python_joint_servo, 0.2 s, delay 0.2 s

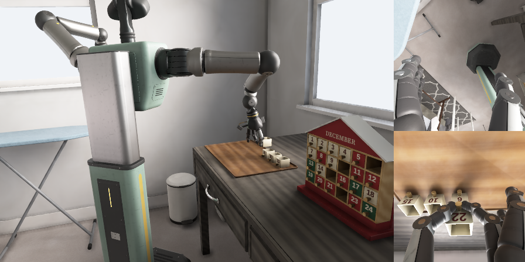R joints 86 73 -110 105 -66 -20 81, 461 -474 872, 13 -18 -97, 77 63 -2, 6, tips 0 -14 145, 23 84 142, 0 10 147, -23 79 145. L joints 8 132 0 125 -70 39 -141, 359 431 1197, 0 0 -100, 0 -100 0, 126, tips 0 76 145, 23 -74 147, 0 -74 147, -23 -74 147. Torso joints 794. Base. Camera -940 -756 1303, 88 41 -24, 41 -91 -5
right.servo_j([1.500, 1.267, -1.918, 1.826, -1.151, -0.348, 1.414])
right.gripper.move(0.006)
right.move_thumb(0.000, -0.014, 0.145)
right.move_index(0.023, 0.084, 0.142)
right.move_middle(0.000, 0.010, 0.147)
right.move_ring(-0.023, 0.079, 0.145)
left.servo_j([0.146, 2.307, 0.001, 2.181, -1.227, 0.680, -2.464])
left.gripper.move(0.126)
left.move_thumb(0.000, 0.076, 0.145)
left.move_index(0.023, -0.074, 0.147)
left.move_middle(0.000, -0.074, 0.147)
left.move_ring(-0.023, -0.074, 0.147)
torso.move(0.794)
base.move(0.000, 0.000, 0.000)

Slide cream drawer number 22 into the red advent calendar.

right.servo_j([1.440, 1.541, -1.928, 2.040, -1.080, -0.470, 1.291])
right.gripper.move(0.000)
right.move_thumb(0.000, -0.003, 0.141)
right.move_index(0.023, 0.080, 0.144)
right.move_middle(0.000, -0.007, 0.139)
right.move_ring(-0.023, 0.077, 0.146)
left.servo_j([0.143, 2.307, 0.002, 2.180, -1.226, 0.679, -2.463])
